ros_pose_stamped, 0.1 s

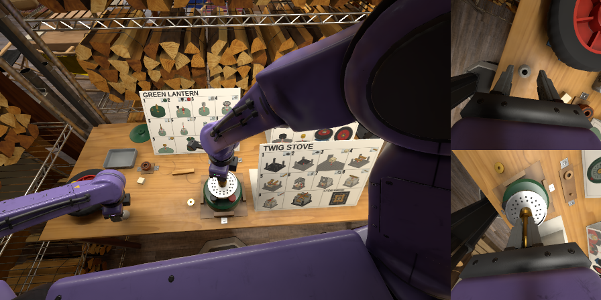R 356 -34 194, 0 -1 -100, 93 -36 0, 11. L 327 358 72, -5 34 -94, 99 12 0, 50. Base. Camera 119 -10 714, 54 -8 -84, -15 -99 0
right_pose: {position: {x: 0.3557, y: -0.0339, z: 0.1941}, orientation: {x: 0.824, y: 0.567, z: -0.003, w: 0.001}}
right_gripper: {position: 0.0115}
left_pose: {position: {x: 0.3270, y: 0.3585, z: 0.0717}, orientation: {x: -0.652, y: -0.738, z: -0.115, w: 0.132}}
left_gripper: {position: 0.0496}
base: {forward: 0.0000, left: 0.0000, turn_left: 0.000}

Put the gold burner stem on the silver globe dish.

right_pose: {position: {x: 0.3558, y: -0.0337, z: 0.1920}, orientation: {x: 0.821, y: 0.570, z: -0.003, w: 0.001}}
right_gripper: {position: 0.0235}
left_pose: {position: {x: 0.3272, y: 0.3583, z: 0.0717}, orientation: {x: -0.652, y: -0.738, z: -0.115, w: 0.132}}
base: {forward: -0.0002, left: 0.0000, turn_left: 0.000}
